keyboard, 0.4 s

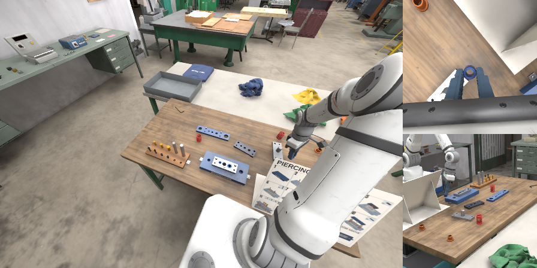R 466 608 341, 14 96 -23, -85 -1 -53, 21. Base. Camera 766, 0 79 62, 100 0 0

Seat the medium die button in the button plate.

> a91 r13 w15 q15 x21
